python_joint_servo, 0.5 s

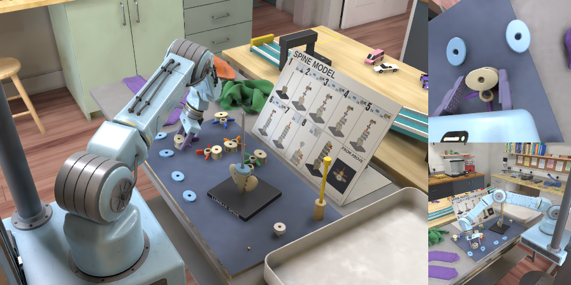R joints -36 74 15 64 -8 72 28, 437 467 30, -50 12 -86, 23 97 1, 60. Torso joints 573. Base. Camera -49 -666 871, 39 72 -58, 87 -49 -2
arm.servo_j([-0.626, 1.293, 0.265, 1.113, -0.132, 1.256, 0.487])
arm.gripper.move(0.060)
torso.move(0.573)
base.move(0.000, 0.000, 0.000)

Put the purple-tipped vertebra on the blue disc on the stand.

arm.servo_j([-0.616, 1.297, 0.287, 1.111, -0.156, 1.255, 0.503])
arm.gripper.move(0.041)
